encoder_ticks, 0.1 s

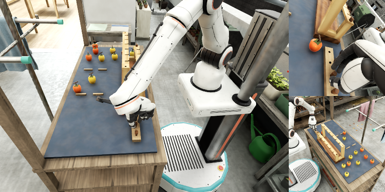R joints -34 35 101 -44 94 134, 469 181 867, 0 0 -100, -51 -86 0, 19, tips 22 48 175, 33 89 177, 9 88 177, -14 57 92, -30 55 83. Torso joints 541. Base. Camera 536 713 1484, -14 -75 -64, -99 14 6
1664,2450,3194,1553,3113,3573,19,22,48,175,33,89,177,9,88,177,-14,57,92,-30,55,83,541,0,0,2048

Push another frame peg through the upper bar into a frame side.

1664,2449,3195,1554,3110,3574,6,22,52,174,33,86,177,9,86,176,-14,57,92,-30,56,82,541,0,0,2048
